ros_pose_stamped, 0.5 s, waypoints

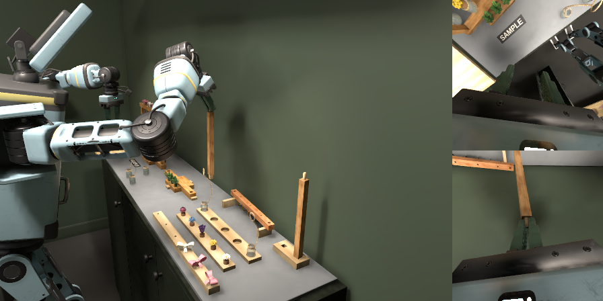R 559 -210 380, 55 17 -82, -28 96 2, 7. L 348 362 235, -1 -1 -100, -76 -65 2, 51. Base. Camera 45 -1235 602, 46 83 -31, 87 -49 1
right_pose: {position: {x: 0.5590, y: -0.2097, z: 0.3798}, orientation: {x: -0.131, y: 0.944, z: 0.050, w: 0.300}}
right_gripper: {position: 0.0065}
left_pose: {position: {x: 0.3482, y: 0.3618, z: 0.2352}, orientation: {x: 0.907, y: -0.420, z: -0.003, w: 0.008}}
left_gripper: {position: 0.0505}
base: {forward: 0.0000, left: 0.0000, turn_left: 0.000}

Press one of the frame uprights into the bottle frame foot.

right_pose: {position: {x: 0.5278, y: -0.0092, z: 0.3847}, orientation: {x: -0.130, y: 0.945, z: 0.051, w: 0.297}}
right_gripper: {position: 0.0002}
left_pose: {position: {x: 0.3480, y: 0.3618, z: 0.2346}, orientation: {x: 0.907, y: -0.420, z: -0.002, w: 0.009}}
base: {forward: 0.0000, left: 0.0001, turn_left: 0.000}
